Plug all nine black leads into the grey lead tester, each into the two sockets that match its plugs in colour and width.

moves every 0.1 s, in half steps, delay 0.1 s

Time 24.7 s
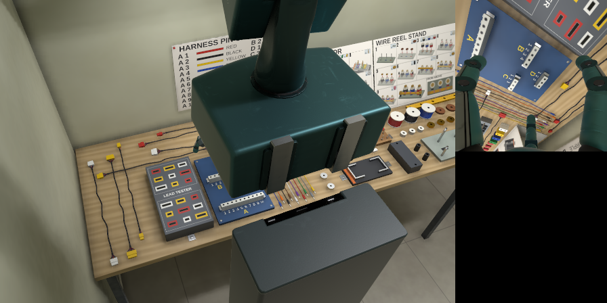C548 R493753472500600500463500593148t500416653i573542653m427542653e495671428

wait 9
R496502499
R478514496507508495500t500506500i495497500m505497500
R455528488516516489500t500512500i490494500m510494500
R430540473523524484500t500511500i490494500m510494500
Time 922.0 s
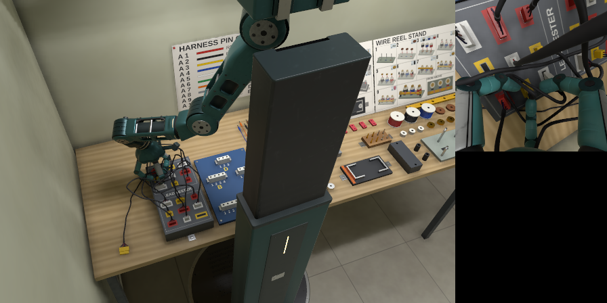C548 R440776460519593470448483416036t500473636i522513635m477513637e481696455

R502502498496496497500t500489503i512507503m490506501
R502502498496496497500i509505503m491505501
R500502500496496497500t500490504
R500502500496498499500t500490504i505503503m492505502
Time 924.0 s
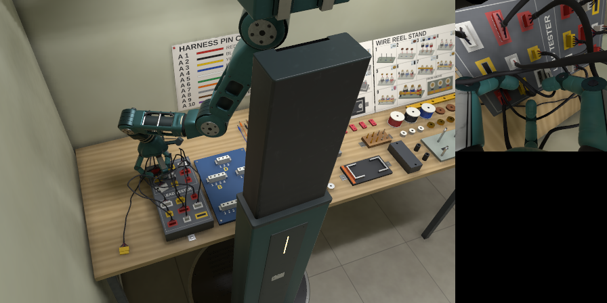C548 R441772460514591461454471416043t500469638i525515637m475515637e488698456

Ri503501501
hold
hold
hold
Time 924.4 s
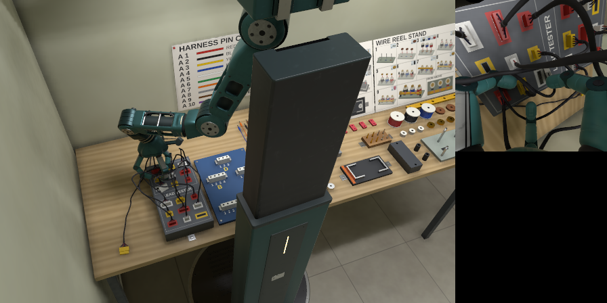C548 R441772460514591461454471416050t500467638i529517638m471516638e488698456

hold
hold
hold
R500496500
R500490500i499500500
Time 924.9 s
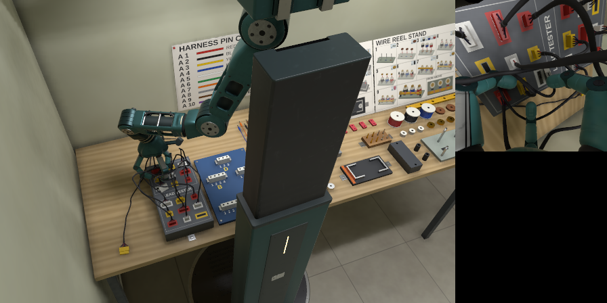C548 R441772460514591461454471416050t500467638i530517638m471516638e488698456

R500488500
R500488498
R500490500
R502490500500498502500
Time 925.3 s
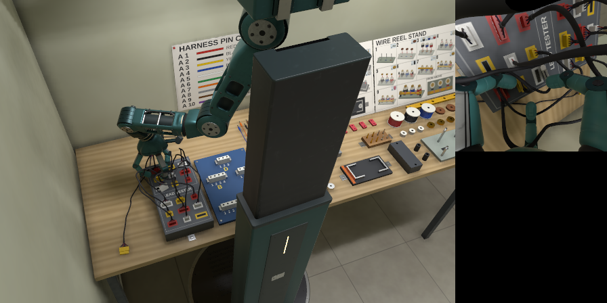C548 R441769460514591461454471416050t500467638i529517638m471516638e488699456

R502488500
R500488500500498502500
R498488500502498502500
R500488500502498502500
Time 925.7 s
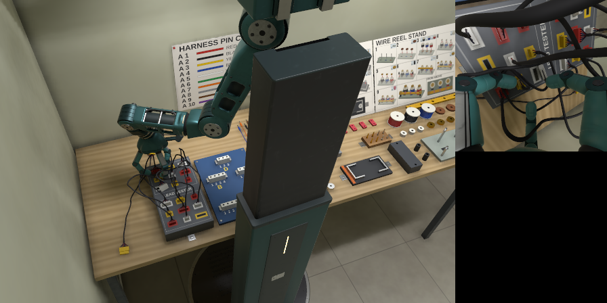C548 R441767460513591461455470416050t500467638i529517638m471516638e489699455

R500488500
R502488500500500502500
R502490500499498504500
R500490500
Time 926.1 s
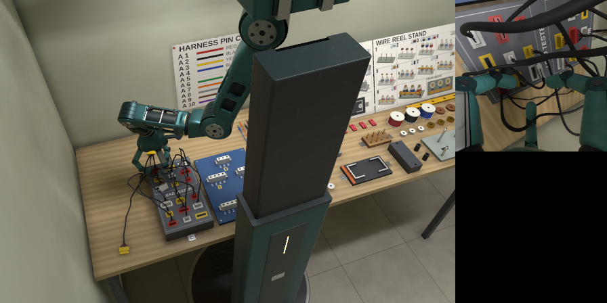C548 R441764460512592462457470415050t500467638i529517638m471516638e491700455

R500488500
hold
hold
hold
